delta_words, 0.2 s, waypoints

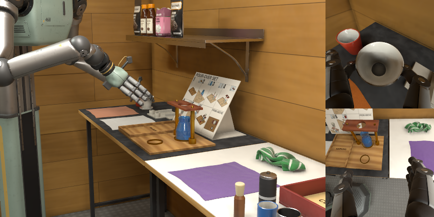R -112 278 1627, 61 71 36, 51 -1 -86, 126, tips 0 -75 145, 23 74 147, 0 74 147, -23 74 147. L -111 466 2584, 41 57 71, 86 1 -50, 81, tips 0 50 145, 23 -97 134, 0 -49 147, -23 -98 133. Base. Camera 1333, 0 20 98, 100 1 0

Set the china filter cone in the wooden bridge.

R right 0 tipaway 0i500500500m500500500r500500500 L up 16 near 1 close 15t500482499i500506505m500524498r500506505 B500500500
